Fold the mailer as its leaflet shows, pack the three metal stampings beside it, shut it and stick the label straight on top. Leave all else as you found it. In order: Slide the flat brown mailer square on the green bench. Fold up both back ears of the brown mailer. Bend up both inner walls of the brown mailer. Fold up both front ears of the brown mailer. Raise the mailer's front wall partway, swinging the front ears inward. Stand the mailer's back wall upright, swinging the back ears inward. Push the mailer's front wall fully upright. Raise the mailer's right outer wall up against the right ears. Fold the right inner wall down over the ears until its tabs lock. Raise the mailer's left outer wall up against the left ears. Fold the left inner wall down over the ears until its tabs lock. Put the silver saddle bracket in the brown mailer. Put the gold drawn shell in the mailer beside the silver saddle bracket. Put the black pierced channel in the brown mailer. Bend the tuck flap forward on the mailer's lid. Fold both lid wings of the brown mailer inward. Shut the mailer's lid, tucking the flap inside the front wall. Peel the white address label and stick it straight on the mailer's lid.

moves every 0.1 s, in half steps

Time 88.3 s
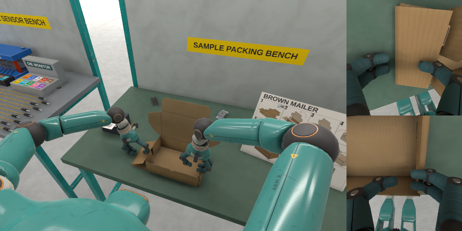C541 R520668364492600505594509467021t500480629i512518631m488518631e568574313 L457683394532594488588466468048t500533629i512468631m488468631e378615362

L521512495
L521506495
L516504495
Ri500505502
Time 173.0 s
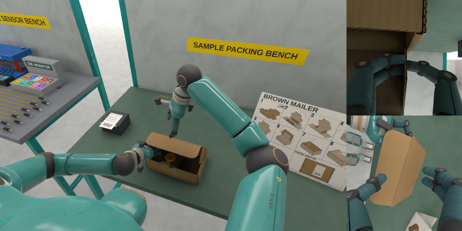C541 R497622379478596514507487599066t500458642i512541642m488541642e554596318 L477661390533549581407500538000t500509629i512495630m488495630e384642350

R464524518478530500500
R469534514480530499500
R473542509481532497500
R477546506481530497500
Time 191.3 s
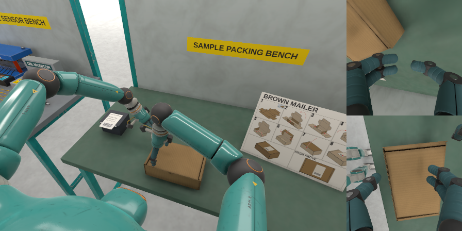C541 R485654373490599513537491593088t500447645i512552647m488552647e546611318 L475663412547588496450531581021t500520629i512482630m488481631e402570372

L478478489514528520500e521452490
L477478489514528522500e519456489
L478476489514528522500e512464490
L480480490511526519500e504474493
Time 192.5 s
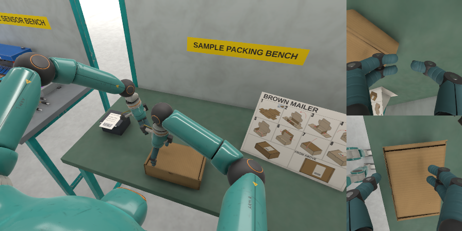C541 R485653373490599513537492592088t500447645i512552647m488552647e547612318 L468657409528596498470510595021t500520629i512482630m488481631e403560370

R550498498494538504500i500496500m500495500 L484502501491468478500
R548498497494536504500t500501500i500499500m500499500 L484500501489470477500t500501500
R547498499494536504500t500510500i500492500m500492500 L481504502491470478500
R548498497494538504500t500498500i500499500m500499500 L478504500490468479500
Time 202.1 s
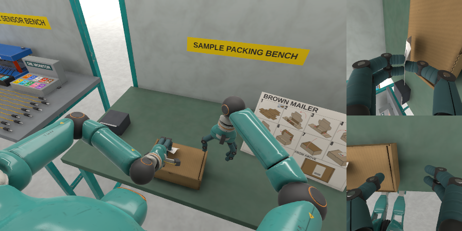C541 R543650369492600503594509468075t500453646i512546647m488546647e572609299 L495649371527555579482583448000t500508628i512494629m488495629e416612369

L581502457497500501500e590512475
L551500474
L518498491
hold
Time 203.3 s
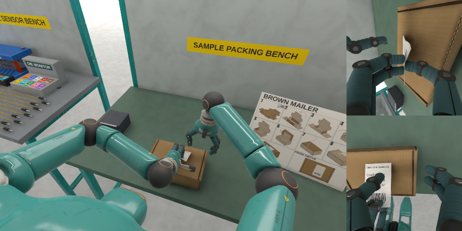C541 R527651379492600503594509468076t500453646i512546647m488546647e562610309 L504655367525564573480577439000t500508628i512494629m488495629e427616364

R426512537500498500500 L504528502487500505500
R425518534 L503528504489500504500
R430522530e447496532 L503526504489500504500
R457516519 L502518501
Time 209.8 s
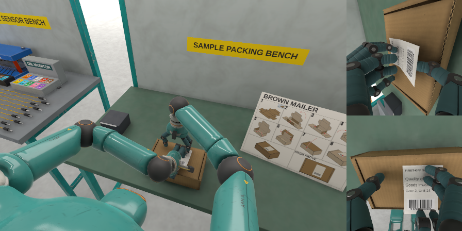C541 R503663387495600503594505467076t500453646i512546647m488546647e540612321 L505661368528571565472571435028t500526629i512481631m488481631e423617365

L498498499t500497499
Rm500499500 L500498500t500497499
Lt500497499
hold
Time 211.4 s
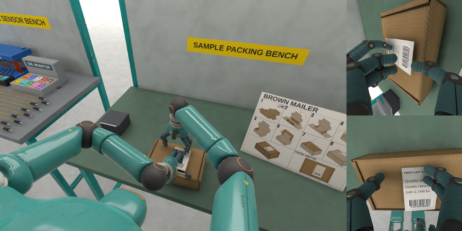C541 R502663387495600503594506467074t500453646i512545647m488545647e540612320 L502659360528571565472571435022t500520629i512481631m488481631e424618364

hold
Rm500502500 Lt500500501
Ri500502501
hold
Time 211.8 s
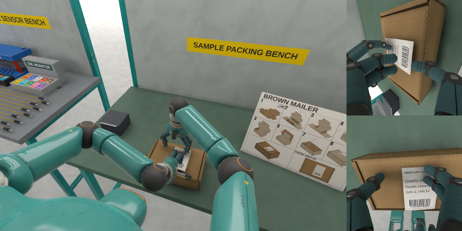C541 R502663387495600503594506467075t500453646i512545647m488545647e540612320 L502659360528571565472571435022t500520629i512481631m488481631e424618364

L503502504
Rm500502500 L504504506
Ri500502502
Ri500503502m500503500
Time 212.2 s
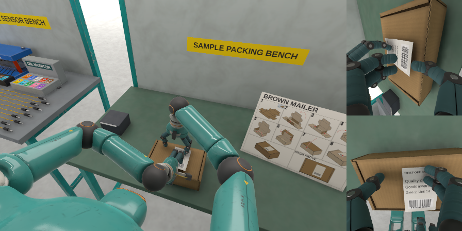C541 R502663387495600503594506467075t500453646i512545646m488545646e540612320 L502660360528571565472571435022t500520630i512481631m488481631e424618364

hold
hold
L486490511487500505500
L467480522474500507500t500504500i500496500m500496500
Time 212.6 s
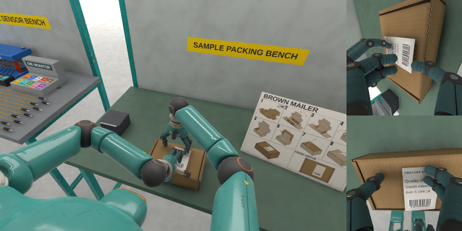C541 R502663387495600503594506467075t500453646i512545646m488546646e540612320 L501659361527573562471568433022t500520630i512481631m488481631e422618365

R504522500499498506500i500503502 L444480528477500506500t500513501i500487500m500487500
L423486529484500505500i500488500e416480521
R503516499 L412490530488500505500e403478517
R503508499499496506500i500504502 L406492532489500504500e395478509
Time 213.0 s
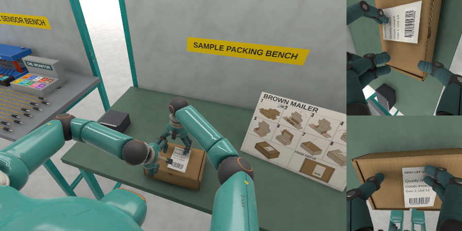C541 R502663387494600503595506468076t500453646i512546647m488547646e540612320 L483655367524583551468556424047t500533631i512469631m488469631e405613369

R502494496 L406492532490500502500e389474499
R498482490m500499500 L404492531489498504500t500500499e388470492
R490480471i500502500 L404488531489500504500e390462484
R485492450i500498499 L403490530488500505500e389456476
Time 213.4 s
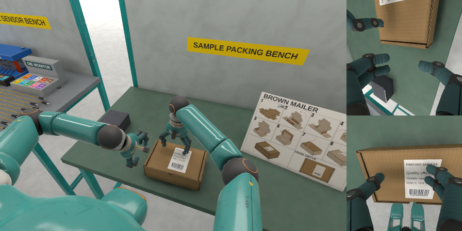C541 R501660383492600503595508469078t500453646i512549648m488547646e543612319 L462653374522587544467549420048t500533630i512468631m488468631e381607368

R487510454 L403492530486500506500e393452468
R492518471i500498499 L413490528487500505500e407450463
R495532487i500499499 L446496518
R498534495 L481500506
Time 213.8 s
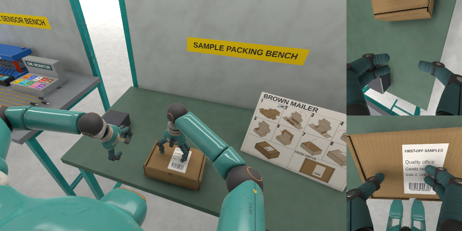C541 R499663377492600503595508469076t500453646i512546646m488547646e546617316 L447651378520590538466543416048t500533630i512468631m488468631e362597362

R500522500 L499502502
hold
R500510500
R499498497
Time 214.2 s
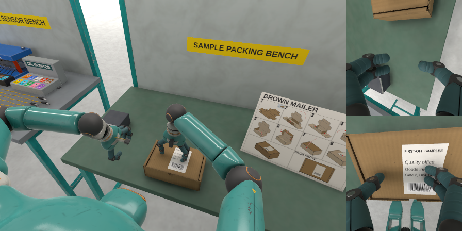C541 R499663377494600503595507469076t500453646i512546646m488546646e546617316 L447651378519590538466543416048t500533630i512468631m488468631e362598361

R497486492i500500502
R495476482e515492496
R489480463
R485496453i500500499
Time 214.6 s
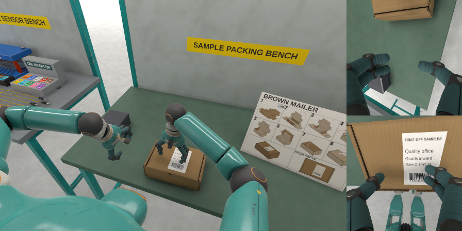C541 R497659372492600503595508470076t500453646i512546647m488546646e548616315 L447651378520590539466543416048t500533630i512468631m488468631e362597361

R488514465i500500499
R495526484
R498530495
R499528497
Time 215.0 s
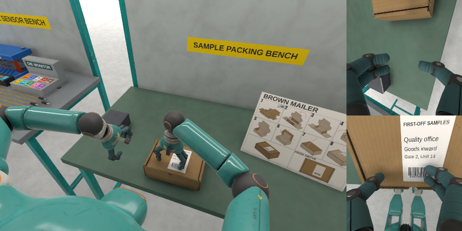C541 R496663368492600503595508469076t500453646i512546646m488546646e550620313 L447651378520590538466543416048t500533630i512468631m488468631e362597361

R500520500
Ri500500501
hold
Ri500500502m500500501
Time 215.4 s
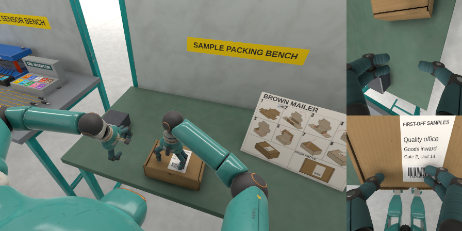C541 R496664368494600503595507469076t500453646i512546645m488546646e549620313 L447651378519590538466543416048t500533630i512468631m488468631e362598361

hold
hold
Ri500500502
hold
Rm500500501
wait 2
R502494501
R503472499
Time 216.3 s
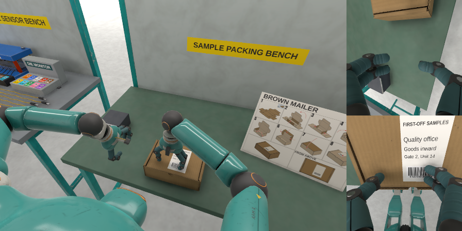C541 R496663368494600503595506469076t500453646i512546647m488546647e549620313 L447651378519590538466543416048t500533630i512468631m488468631e362598361

R513450500
R524442496 L498498499
R541444494i500500499m500500499
R554444491e546456487 L500502500497500501500
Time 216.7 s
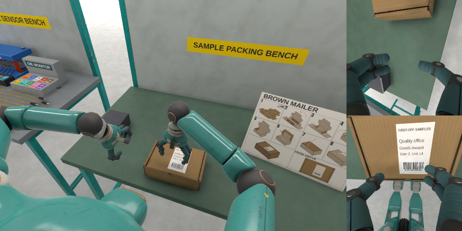C541 R501652367492600503595509469076t500453646i512546648m488546647e553615313 L447651378520590539466543416048t500533630i512468631m488468631e361597361

R561444490e559436484
R558448491e555430483
R537470494e533458487
Re511484496
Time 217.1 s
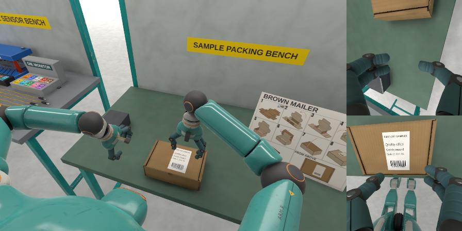C541 R512642366492600504595509469076t500453646i512546647m488546646e564603309 L447651378519591538466542416048t500533630i512468631m488468631e362597361

hold
R500502500
hold
hold
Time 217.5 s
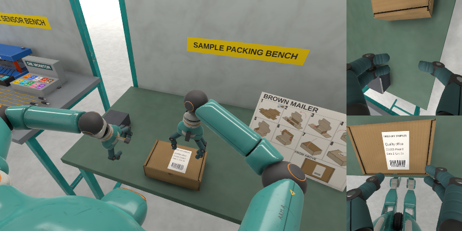C541 R512641365492600503595509470076t500453646i512546647m488546646e564603310 L447651378519591538466542416048t500533630i512468631m488468631e362597362

hold
hold
hold
hold
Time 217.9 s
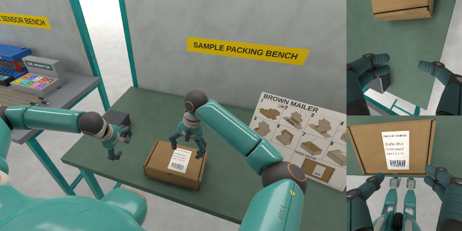C541 R512641365492600503595509470076t500453646i512546647m488546646e564603310 L447651378519591538466542416048t500533630i512468631m488468631e362597362

hold
hold
hold
hold
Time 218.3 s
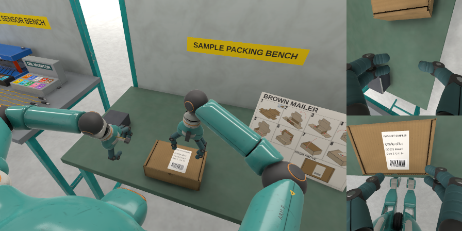C541 R512641365492600503595509469076t500453646i512546647m488546646e564603310 L447651378519591538466542416048t500533630i512468631m488468631e362597362

done
